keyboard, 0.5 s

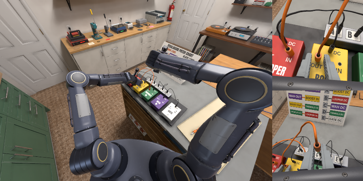R 175 389 531, 40 67 62, 85 -1 -53, 13. L 40 604 616, 46 70 55, 75 2 -66, 25. Base. Camera 688, 0 77 64, 100 0 0

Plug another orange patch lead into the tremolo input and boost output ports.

R> d2 f37 s10 k1 q3 j1 x13 L> a13 r20 s14
